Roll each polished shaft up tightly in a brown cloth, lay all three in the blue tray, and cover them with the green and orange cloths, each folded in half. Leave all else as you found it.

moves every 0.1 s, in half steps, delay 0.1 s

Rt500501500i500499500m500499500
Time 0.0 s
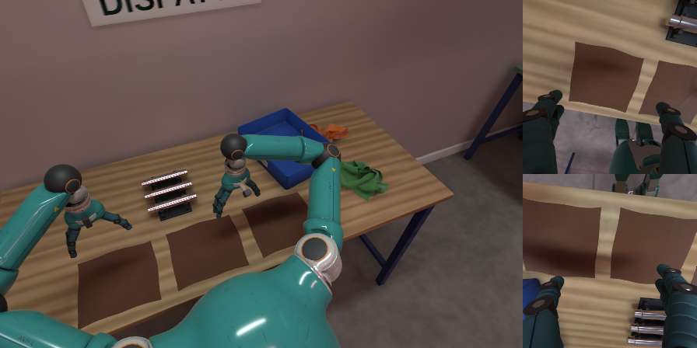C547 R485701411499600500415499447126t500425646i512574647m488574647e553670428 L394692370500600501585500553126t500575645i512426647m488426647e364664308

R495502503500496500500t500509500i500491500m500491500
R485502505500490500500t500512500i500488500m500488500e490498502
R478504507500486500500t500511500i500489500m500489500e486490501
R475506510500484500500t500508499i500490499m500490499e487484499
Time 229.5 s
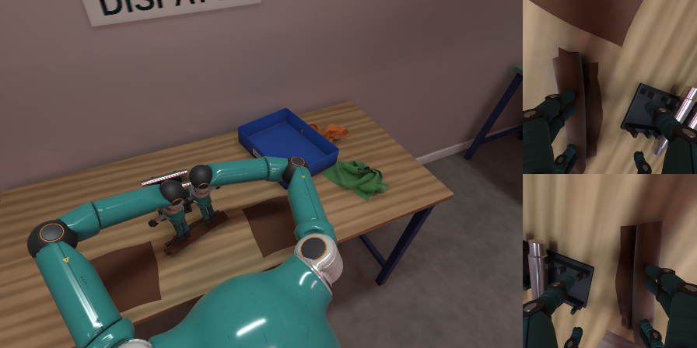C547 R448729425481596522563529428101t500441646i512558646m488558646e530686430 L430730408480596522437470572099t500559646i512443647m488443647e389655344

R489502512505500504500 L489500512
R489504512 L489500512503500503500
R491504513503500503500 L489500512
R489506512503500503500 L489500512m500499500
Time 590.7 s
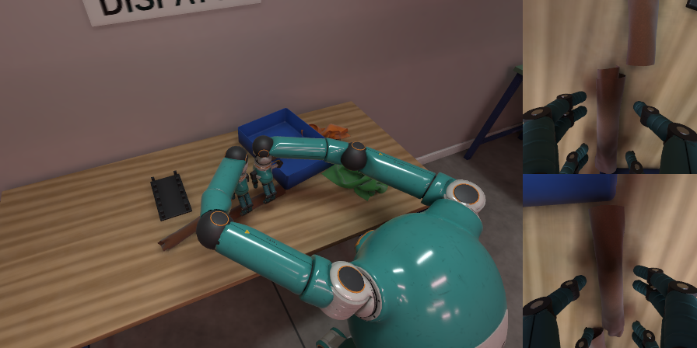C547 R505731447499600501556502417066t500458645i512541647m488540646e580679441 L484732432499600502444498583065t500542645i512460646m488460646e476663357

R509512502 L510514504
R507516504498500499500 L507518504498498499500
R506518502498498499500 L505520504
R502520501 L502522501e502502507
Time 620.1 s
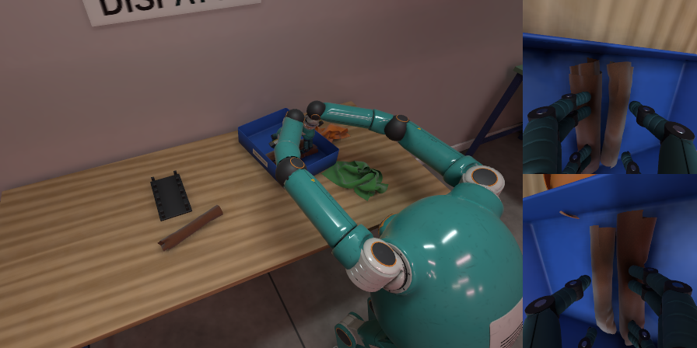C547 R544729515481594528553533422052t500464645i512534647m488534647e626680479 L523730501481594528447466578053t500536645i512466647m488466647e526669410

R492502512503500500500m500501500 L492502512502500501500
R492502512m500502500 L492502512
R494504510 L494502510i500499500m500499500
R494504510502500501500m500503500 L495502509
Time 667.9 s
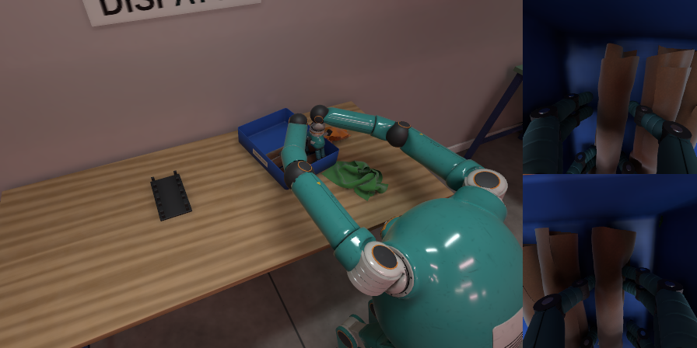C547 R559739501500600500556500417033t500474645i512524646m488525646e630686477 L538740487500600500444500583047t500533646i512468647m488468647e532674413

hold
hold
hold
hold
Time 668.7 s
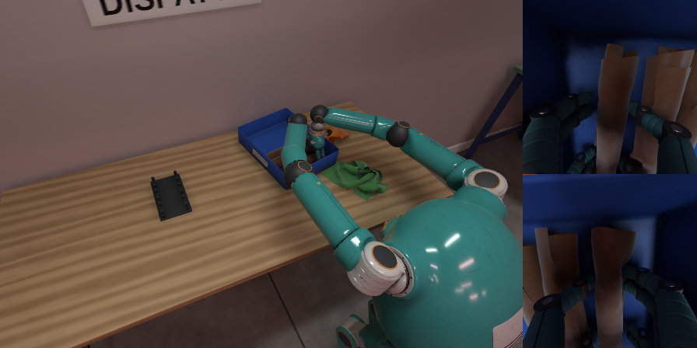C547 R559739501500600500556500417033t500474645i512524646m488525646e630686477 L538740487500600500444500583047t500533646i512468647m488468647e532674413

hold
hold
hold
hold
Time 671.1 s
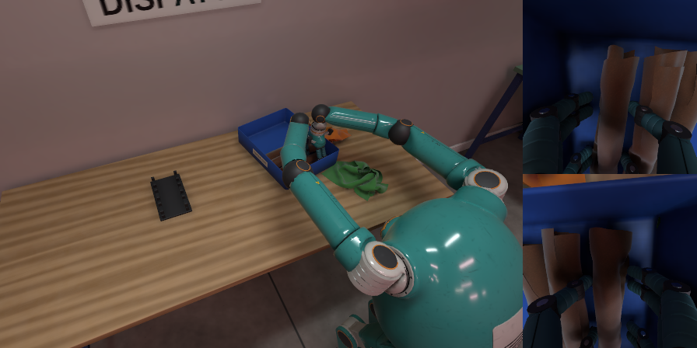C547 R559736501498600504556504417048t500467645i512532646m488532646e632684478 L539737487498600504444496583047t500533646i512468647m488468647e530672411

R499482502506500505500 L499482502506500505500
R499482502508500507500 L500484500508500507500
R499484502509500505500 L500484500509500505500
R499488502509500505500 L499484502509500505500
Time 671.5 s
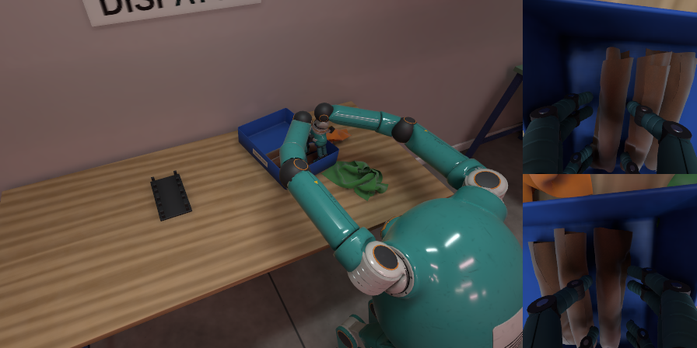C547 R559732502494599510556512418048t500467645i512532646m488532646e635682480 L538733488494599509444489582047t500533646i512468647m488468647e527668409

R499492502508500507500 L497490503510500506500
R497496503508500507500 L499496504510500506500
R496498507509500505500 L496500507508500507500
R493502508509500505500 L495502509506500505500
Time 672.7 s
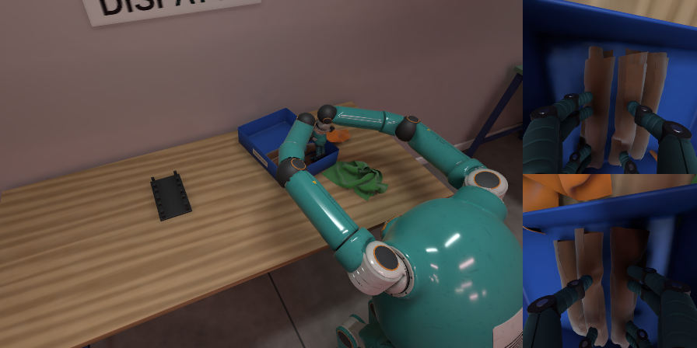C547 R556731506486597521554526420049t500467645i512532646m488533646e637682481 L535732492485597521446474580047t500533646i512468647m488468647e526666407

R494496510503500503500 L494498510503500500500
R492498512503500503500 L494498510504500501500
R492498512503500503500 L492498509
R494498510 L491496511503500503500
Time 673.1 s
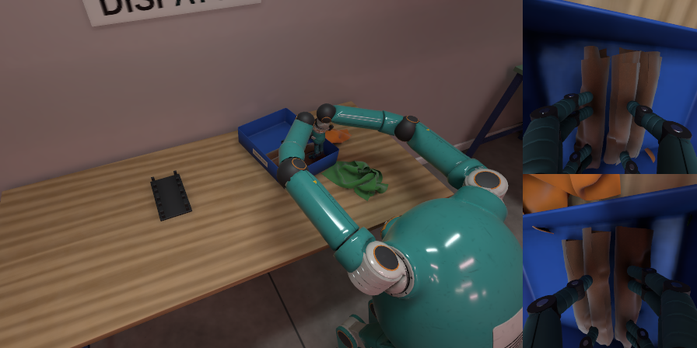C547 R554730508484596523554528420049t500467645i512532646m488533646e636682481 L534731494485596523446472580047t500533646i512468647m488468647e526667408

R492498512503500503500 L492498512503500503500
R492500512 L494498510503500503500
R494502510504500501500m500499501 L494500510
R494502510504500501500 L494500510502500501500
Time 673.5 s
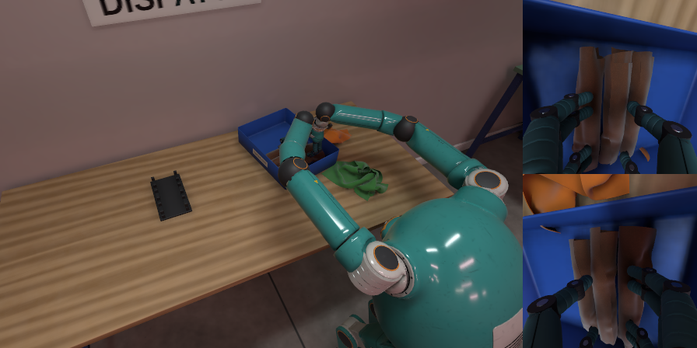C547 R553730510483596524553529421048t500467645i512532646m488532646e636682480 L533730496483595525447470579047t500533646i512468647m488469647e527667408

R494502510 L495500509503500503500
R495504509503500503500m500501501 L493500508
R493504508m500502501 L493502508
L496502507i500499500m500499500
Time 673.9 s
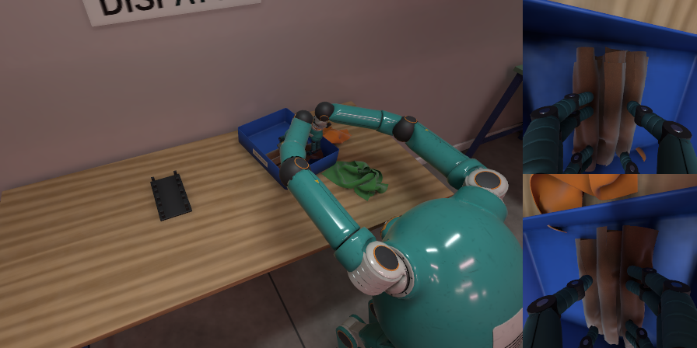C547 R552729512482595526553532421047t500467645i512532646m488530646e635682480 L531730498482595526447468579046t500533646i512469647m488469647e528668409

R497504503m500504501 L499502504502500501500
hold
Rm500505501 Lm500498500
Rm500505501
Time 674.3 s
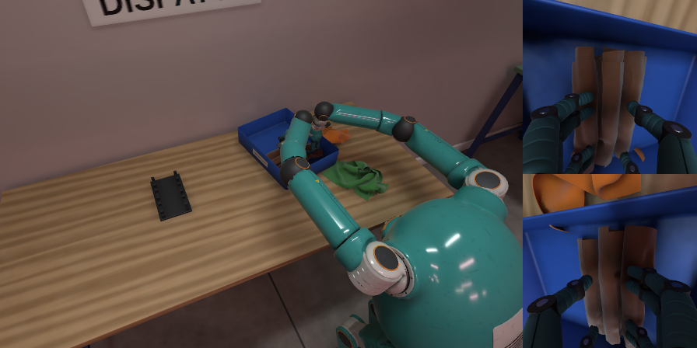C547 R551729513482595526553532422047t500467645i512532646m488530647e634682480 L531730499481595527447467578046t500533646i512470646m488470646e529668409

Rm500506501 Li500498500
hold
Rm500506501 Li500498501m500498501
Rm500506501 Li500498501
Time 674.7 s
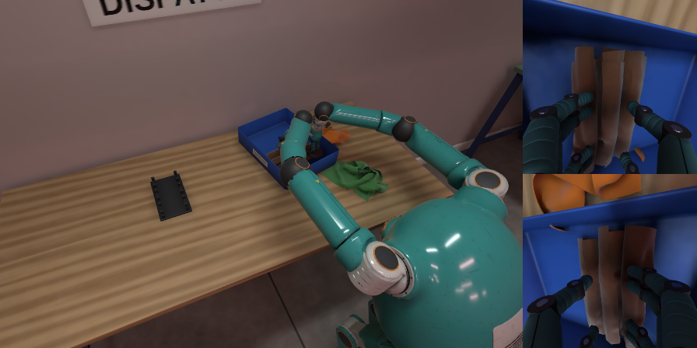C547 R551729513482595526553532422048t500467645i512532646m488531647e634682480 L531730499481595527447467578047t500533646i512469646m488469646e528668409

Rm500506501 Lm500498501
Rm500506501
Rm500506501
Rm500506501 Li500498500
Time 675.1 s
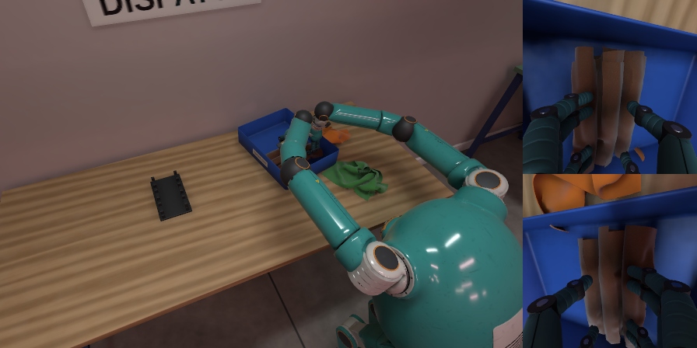C547 R551729513481595526553532422048t500467645i512532646m488532647e634682480 L531730499482595527447467578047t500533646i512469647m488468647e528668409

Rm500507501
hold
hold
hold
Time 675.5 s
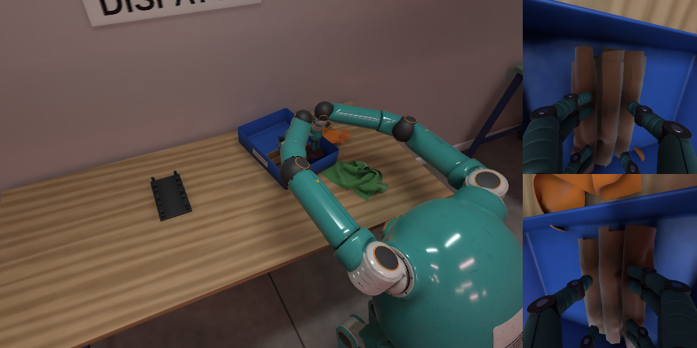C547 R551729513481595526553532422048t500467645i512532646m488533647e634682480 L531730499482595527447467578047t500533646i512468647m488468647e528668409

hold
hold
hold
hold
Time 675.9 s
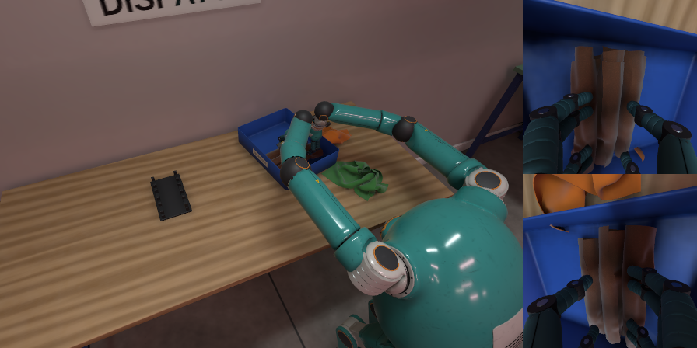C547 R551729513481595526553532422049t500467645i512532646m488533647e634682480 L531730499482595527447467578047t500533646i512468647m488468647e528668409

hold
Li500499501
Lm500499500
hold
Li500499500
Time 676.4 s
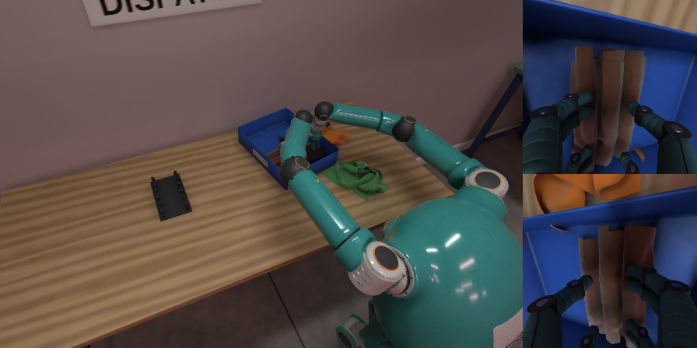C547 R551729513481595526553532422049t500467645i512532646m488533647e634682480 L531730499482595527447467578047t500533646i512468647m488468647e528667409

hold
Rm500505501 Li500499500
hold
R500506500t500493500i500506500m500512500 L499500502t500506500i500492500m500492500
R500498500t500485500i500515500m500522499 L500494500t500514500i500482500m500482500
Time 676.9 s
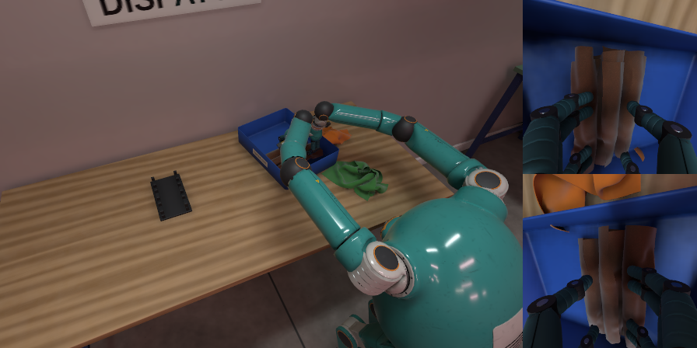C547 R551729513481595526553532422050t500466645i512533646m488534646e634681480 L531730499482595527447467578049t500534646i512468647m488468647e529667409

R500490500t500485500i500515500m500526499 L500486500t500516500i500477499m500477499
R502482501m500523498 L500478500t500511500i500479499m500479499
R503474500m500514498 L500472500498500499500i500491499m500489499
R503466497497500497500i500502500m500496500 L501466496495500496500i500502500m500502500
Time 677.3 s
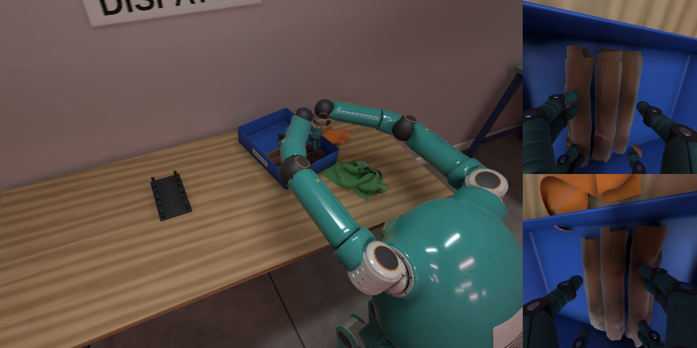C547 R551725513482595526553532422085t500452645i512547646m488560645e634680480 L531726499482595526447468579086t500548646i512445646m488444646e529665409

R505464494494500495500m500489501 L504466493494500495500i500507501m500507501
R509462489492500493500 L506464487492500493500
R513460485490500494500m500493501 L507462483491500495500
R519462482490500494500 L509460478490500494500m500502500
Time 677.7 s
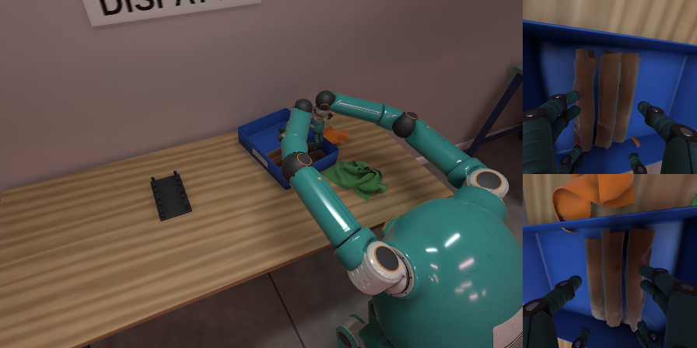C547 R553717510486597521554525420081t500451645i512548646m488550646e632675479 L532718496486597521446474580080t500549646i512451647m488451647e530662409

R522464482491500492500 L510462474490500494500
R524466481491500492500e507474501 L511466472491500495500
R524470481491500495500 L511470470491500495500
R529470483493500496500 L508472467492500493500
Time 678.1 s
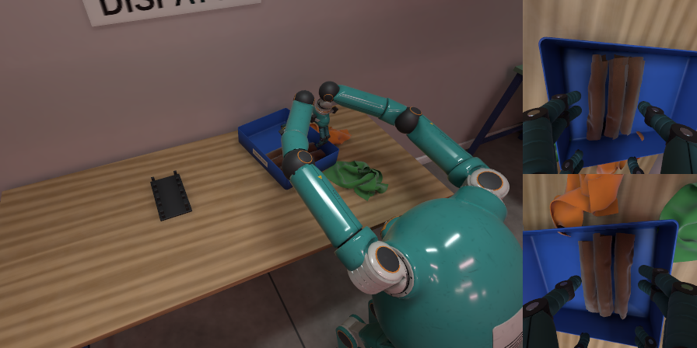C547 R559709506490598514556517419080t500451645i512548646m488548646e634670479 L535710490490598515445482582080t500549646i512452647m488452647e529658407

R533470484494500495500 L505470464494500495500
R536474484492500493500 L505474461491500495500
R539476483491500495500 L503474460491500495500
R542476486493500496500 L502476459494500495500
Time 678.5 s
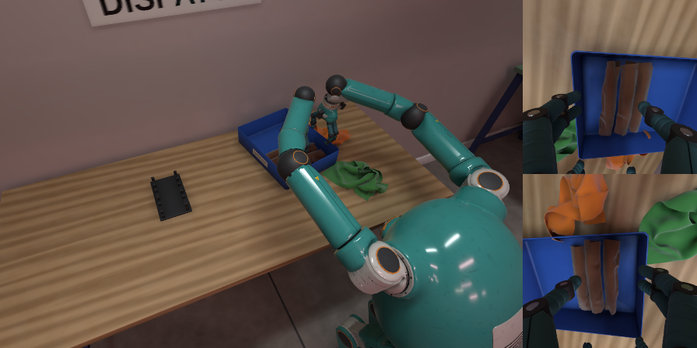C547 R566703502493599509556511418080t500451645i512548646m488548646e640668481 L536704481494599509444489582080t500549646i512452647m488452647e525654402

R543480487494502495500 L500478457493500496500
R543482487494502495500e533478508 L499482456493500496500
R542486489493500496500e536474508 L497484458494500495500
R542488489493500496500e539474505 L498488460494500495500e483484471
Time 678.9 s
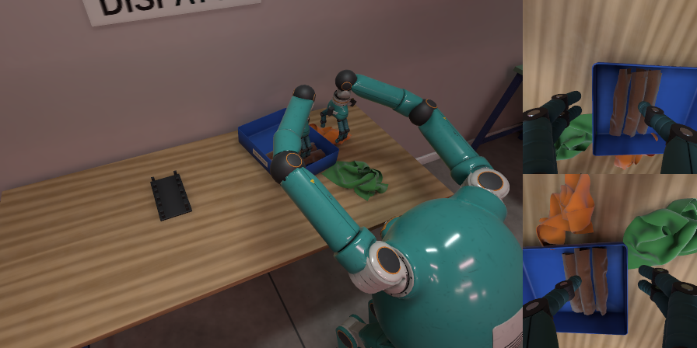C547 R576699499496600505556506417080t500451645i512548646m488548646e648664483 L535700472497600505444494583080t500549646i512452647m488452647e519651396

R540494490494500495500e534480504 L499492462493500496500e486486474
R536490492495500496500e533480502 L499488465494500498500
R534496492495500496500e530486502 L497496468494500498500
R527496494496500499500e526484501 L497496473497500497500
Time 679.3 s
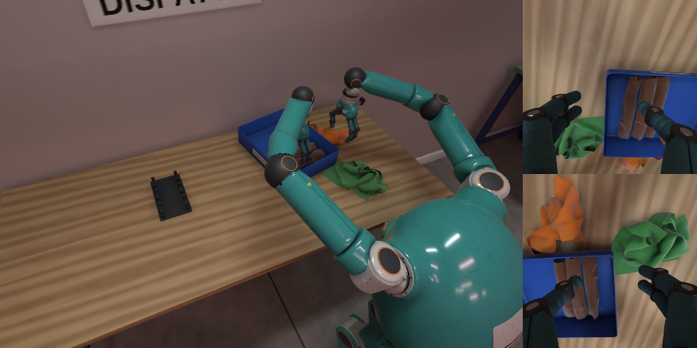C547 R584697497499600502556502417080t500451645i512548646m488548646e655660484 L535698464499600501444498583080t500549646i512452647m488452647e516648391

R520500496497500497500e518490500 L499500480497500497500
R510498498
R503502500498500499500
hold
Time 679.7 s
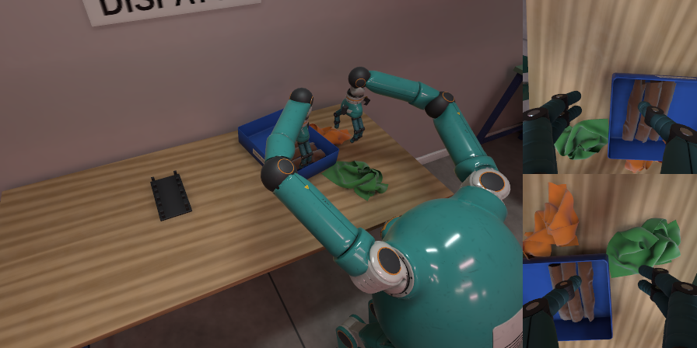C547 R587697497500600500556500417080t500451645i512548646m488548646e657658484 L535698461500600500444500583080t500549646i512452647m488452647e515648389

hold
hold
hold
hold
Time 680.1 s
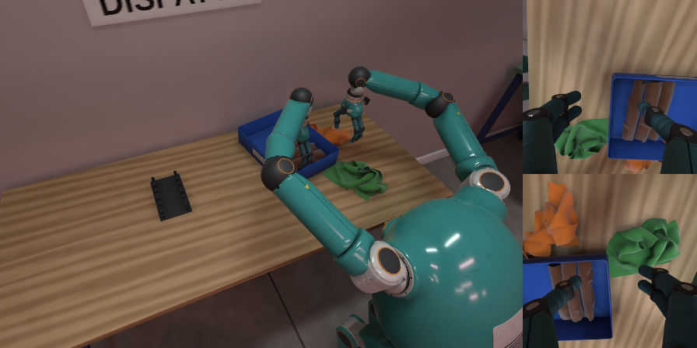C547 R587697497500600500556500417080t500451645i512548646m488548646e657658484 L535698461500600500444500583080t500549646i512452647m488452647e515648389

hold
hold
hold
hold
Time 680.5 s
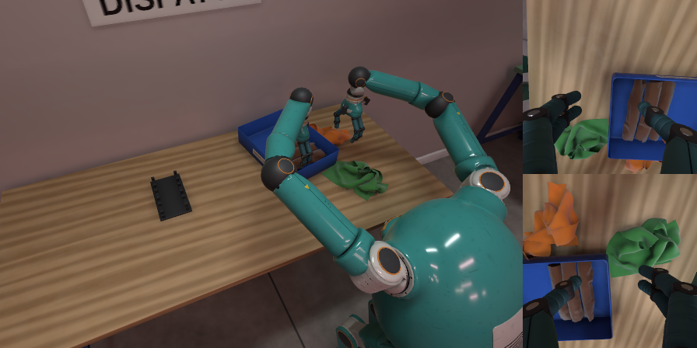C547 R587697497500600500556500417080t500451645i512548646m488548646e657658484 L535698461500600500444500583080t500549646i512452647m488452647e515648389

hold
hold
hold
hold
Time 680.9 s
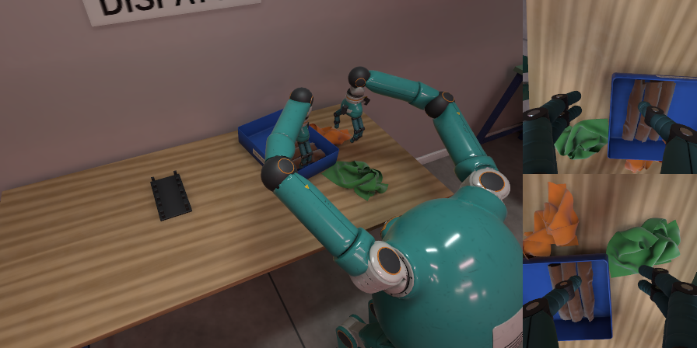C547 R586697497500600500556500417080t500451645i512548646m488548646e657658484 L535698461500600500444500583080t500549646i512452647m488452647e515648389

hold
hold
hold
hold
hold
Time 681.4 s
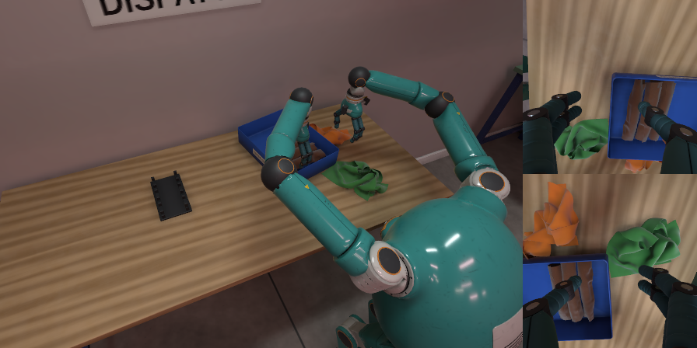C547 R586697497500600500556500417080t500451645i512548646m488548646e657658484 L535698461500600500444500583080t500549646i512452647m488452647e515648389

hold
hold
hold
hold
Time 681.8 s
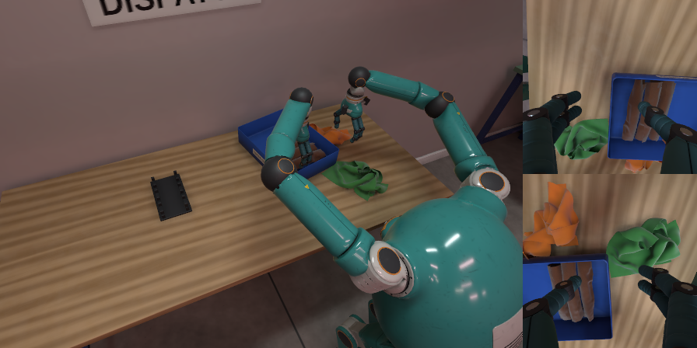C547 R586697497500600500556500417080t500451645i512548646m488548646e657658484 L535698461500600500444500583080t500549646i512452647m488452647e515648389

hold
hold
hold
hold
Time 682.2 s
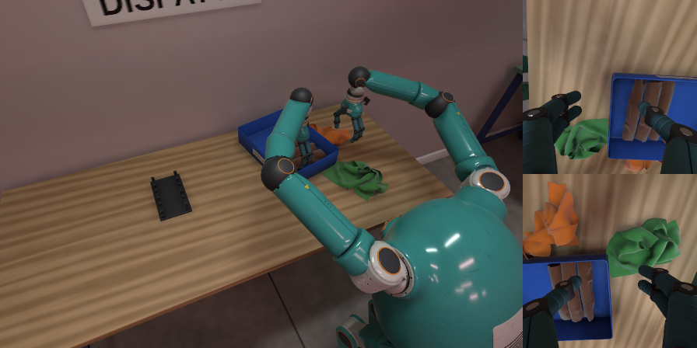C547 R586697497500600500556500417080t500451645i512548646m488548646e657658484 L535698461500600500444500583080t500549646i512452647m488452647e515648389

hold
hold
hold
hold
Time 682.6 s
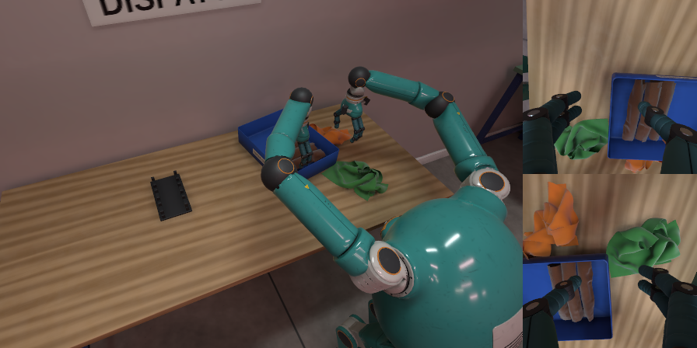C547 R586697497500600500556500417080t500451645i512548646m488548646e657658484 L535698461500600500444500583080t500549646i512452647m488452647e515648389

hold
hold
hold
hold
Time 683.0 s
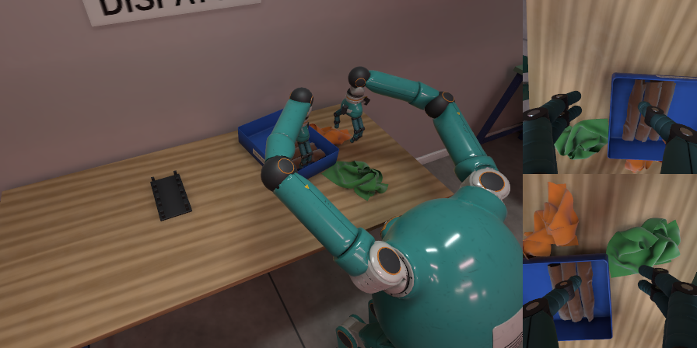C547 R586697497500600500556500417080t500451645i512548646m488548646e657658484 L535698461500600500444500583080t500549646i512452647m488452647e515648389

hold
hold
hold
hold
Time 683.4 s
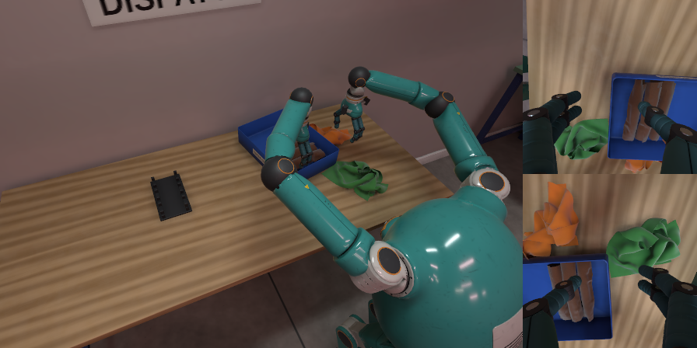C547 R586697497500600500556500417080t500451645i512548646m488548646e657658484 L535698461500600500444500583080t500549646i512452647m488452647e515648389

hold
hold
hold
hold
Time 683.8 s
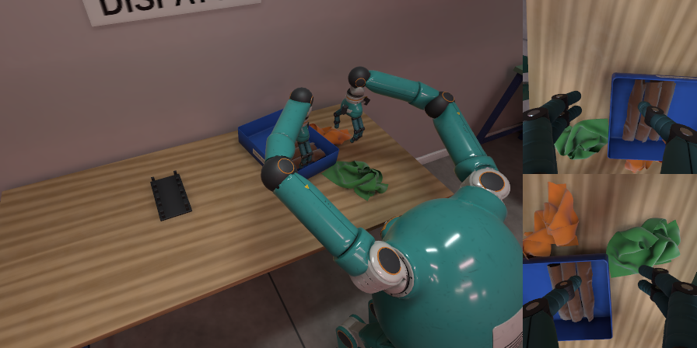C547 R586697497500600500556500417080t500451645i512548646m488548646e657658484 L535698461500600500444500583080t500549646i512452647m488452647e515648389

hold
hold
hold
hold
hold
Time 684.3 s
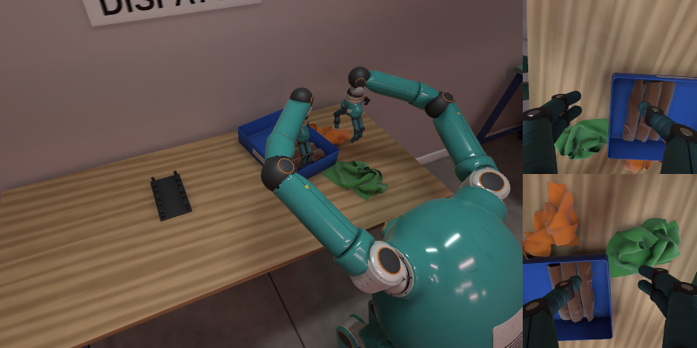C547 R586697497500600500556500417080t500451645i512548646m488548646e657658484 L535698461500600500444500583080t500549646i512452647m488452647e515648389

hold
hold
hold
hold
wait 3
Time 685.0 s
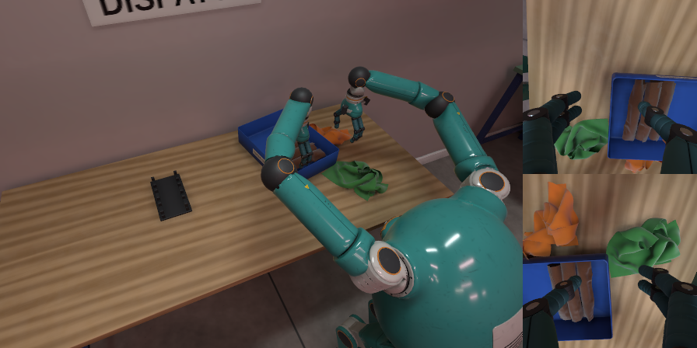C547 R586697497500600500556500417080t500451645i512548646m488548646e657658484 L535698461500600500444500583080t500549646i512452647m488452647e515648389

hold
hold
hold
hold
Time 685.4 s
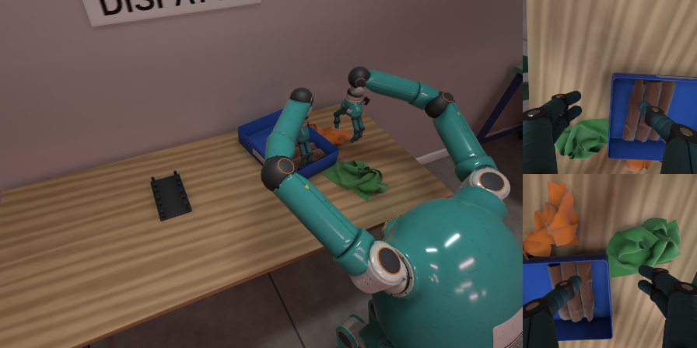C547 R586697497500600500556500417080t500451645i512548646m488548646e657658484 L535698461500600500444500583080t500549646i512452647m488452647e515648389

hold
hold
hold
hold
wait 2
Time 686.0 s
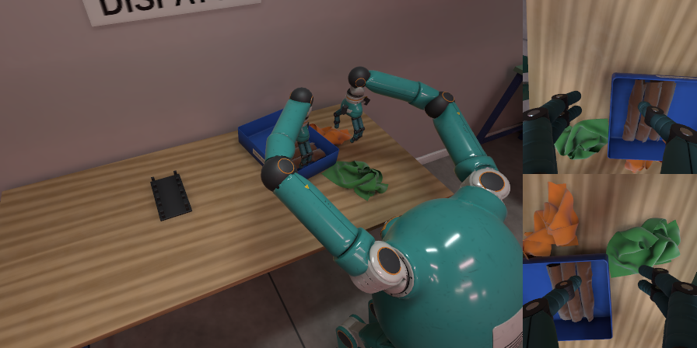C547 R586697497500600500556500417080t500451645i512548646m488548646e657658484 L535698461500600500444500583080t500549646i512452647m488452647e515648389

hold
hold
hold
hold
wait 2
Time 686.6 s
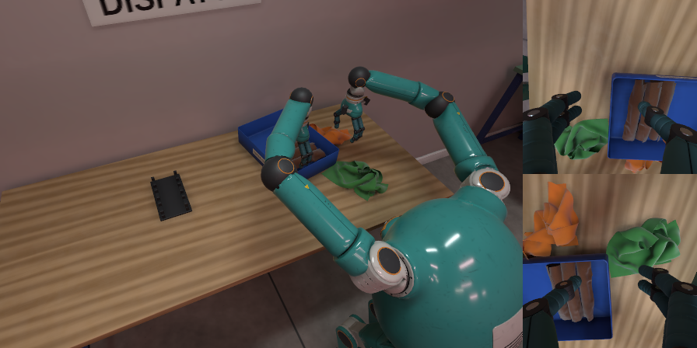C547 R586697497500600500556500417080t500451645i512548646m488548646e657658484 L535698461500600500444500583080t500549646i512452647m488452647e515648389

hold
hold
hold
hold
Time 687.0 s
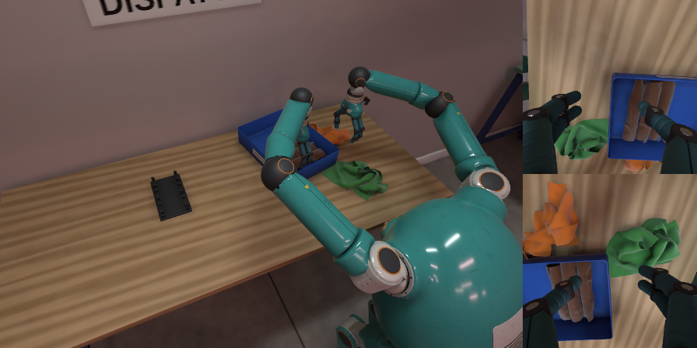C547 R586697497500600500556500417080t500451645i512548646m488548646e657658484 L535698461500600500444500583080t500549646i512452647m488452647e515648389

hold
hold
hold
hold
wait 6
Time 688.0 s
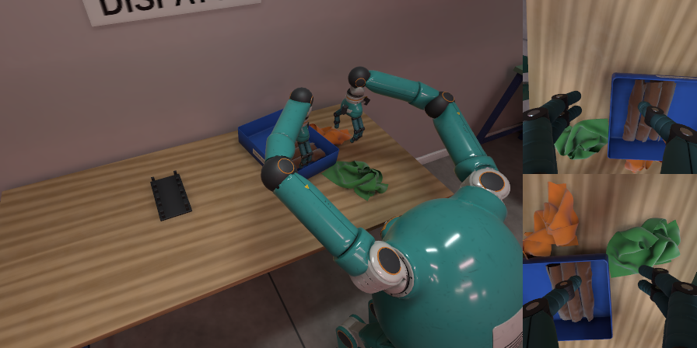C547 R586697497500600500556500417080t500451645i512548646m488548646e657658484 L535698461500600500444500583080t500549646i512452647m488452647e515648389

hold
hold
hold
hold
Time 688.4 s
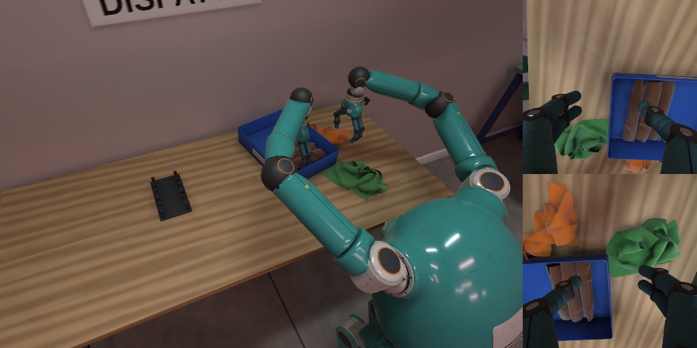C547 R586697497500600500556500417080t500451645i512548646m488548646e657658484 L535698461500600500444500583080t500549646i512452647m488452647e515648389

hold
hold
hold
hold
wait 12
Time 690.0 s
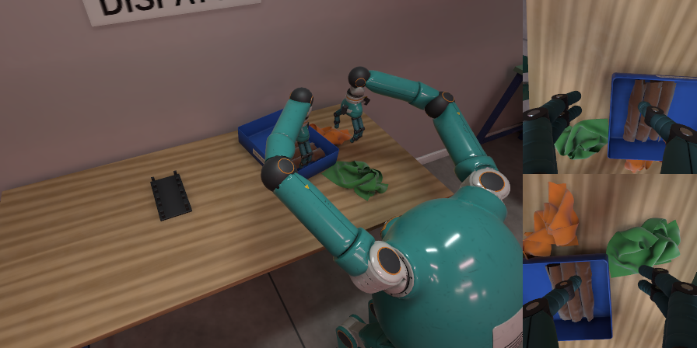C547 R586697497500600500556500417080t500451645i512548646m488548646e657658484 L535698461500600500444500583080t500549646i512452647m488452647e515648389

hold
hold
hold
hold
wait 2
